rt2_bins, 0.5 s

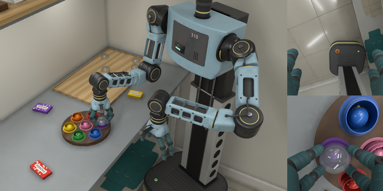R 443 -200 48, 0 0 -100, 89 -47 0, 33, tips 19 -24 130, 19 25 130, -19 23 130, -19 -24 130. L 411 151 134, 0 0 -100, 0 -100 0, 112, tips 19 66 131, 19 -66 131, -19 -66 131, -19 66 131. Base. Camera 1042 808 1051, -52 -61 -59, -77 64 2

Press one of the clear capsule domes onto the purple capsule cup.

0 127 128 132 128 128 128 213 128 125 129 128 133 130 128 134 130 128 122 130 128 128 128 128 128 128 0 128 128 128 128 128 128 128 128 128 128 128 128 128 128 128
